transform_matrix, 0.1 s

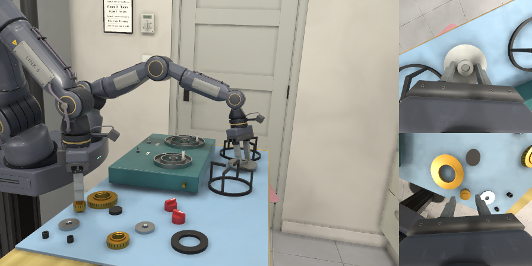R 336 -324 925, 0 0 -100, 52 -85 0, 46. L 718 142 904, 21 -11 -97, -48 -88 0, 48. Base. Camera 763 -989 1274, -18 95 -24, 98 20 5
right matrix: 0.851 0.524 0.000 0.336 0.524 -0.851 -0.001 -0.324 0.000 0.000 -1.000 0.925; gripper: 0.046
left matrix: 0.854 -0.476 0.211 0.718 -0.462 -0.879 -0.114 0.142 0.240 0.000 -0.971 0.904; gripper: 0.048
base: 0.000 0.000 0.000

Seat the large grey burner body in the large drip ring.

right matrix: 0.851 0.524 0.000 0.336 0.524 -0.851 -0.001 -0.324 -0.001 0.000 -1.000 0.925
left matrix: 0.853 -0.476 0.212 0.717 -0.462 -0.879 -0.114 0.142 0.241 -0.001 -0.971 0.904; gripper: 0.027
